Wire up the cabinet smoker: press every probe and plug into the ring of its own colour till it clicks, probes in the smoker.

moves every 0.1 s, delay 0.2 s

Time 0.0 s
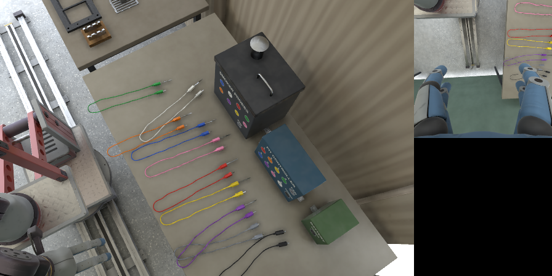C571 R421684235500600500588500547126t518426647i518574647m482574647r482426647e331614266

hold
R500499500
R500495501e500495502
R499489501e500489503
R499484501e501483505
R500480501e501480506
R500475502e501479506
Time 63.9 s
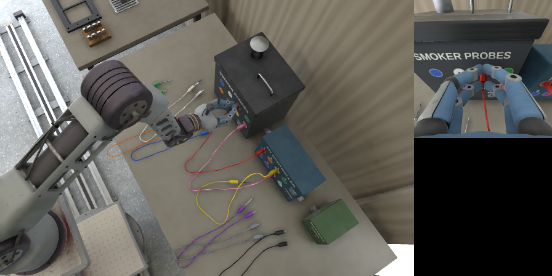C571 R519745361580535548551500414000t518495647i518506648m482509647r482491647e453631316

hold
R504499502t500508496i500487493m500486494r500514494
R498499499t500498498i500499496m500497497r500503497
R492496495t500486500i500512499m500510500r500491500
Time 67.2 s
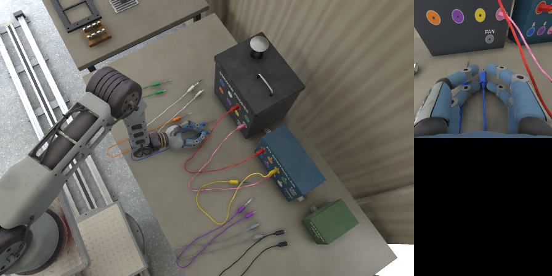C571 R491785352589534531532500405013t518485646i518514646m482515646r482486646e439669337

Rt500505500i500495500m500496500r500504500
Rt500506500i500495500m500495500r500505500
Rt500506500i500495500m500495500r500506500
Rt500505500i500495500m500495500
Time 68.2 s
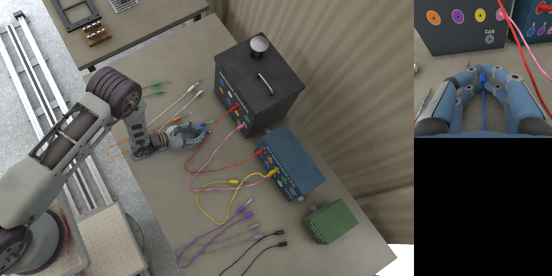C571 R491785352589534531532500405000t518495646i518506647m482509647r482491647e439669337

R500499500t500510495
R499490500
R498478499
R498465499
R498456500
R499451500
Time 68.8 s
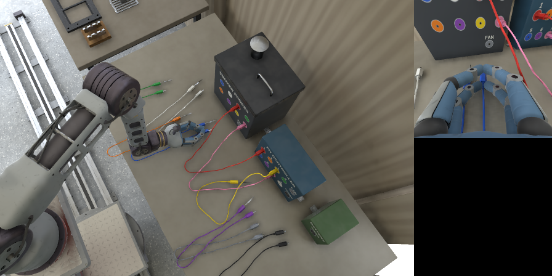C571 R490776352589534531533500405000t518495646i518506646m482509647r482491647e438660337

R500449500500499500500
R501448499500497500500
R503449498500496500500
R512457490500496500500
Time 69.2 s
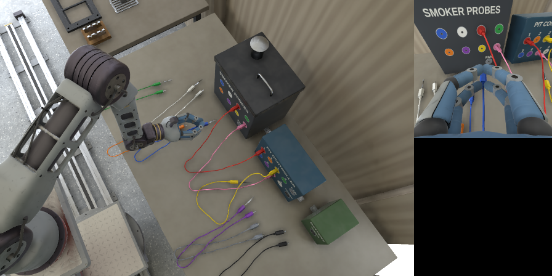C571 R490755352588535533535500406000t518495646i518506646m482509647r482491647e437638334

R522466481500496499500
R532481473500496499500
R537495469500495500500
R540502466500495500500
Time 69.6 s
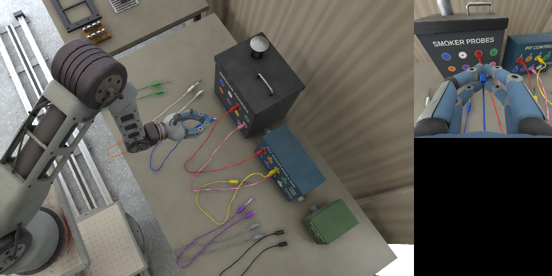C571 R498740345586534538540500408000t518495646i518506646m482509647r482491647e444624321

R540503466500495500500
R540503466500495500500
R540503466500495500500
R539503466500496500500
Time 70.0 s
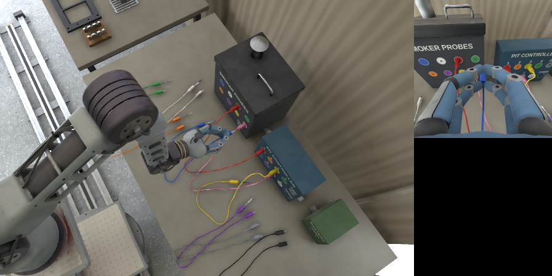C571 R515741331583534544547500412000t518495646i518506646m482509647r482491647e461625301

R539504467500497500500
R536513470500498500500
R531524475500498500500
R520537485
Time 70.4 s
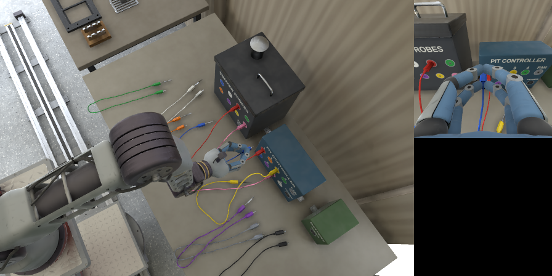C571 R532744317581534548551500414000t518495646i518506646m482509647r482491647e472628283

R510546494
R503549500
R502545501
R501537501
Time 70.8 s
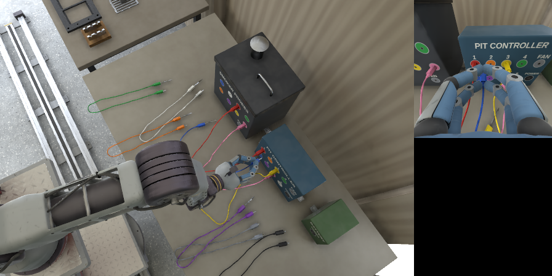C571 R537762313580534549552500415000t518495646i518506646m482509647r482491647e479646279

R500528502
R498515504
R496505506
R496500508
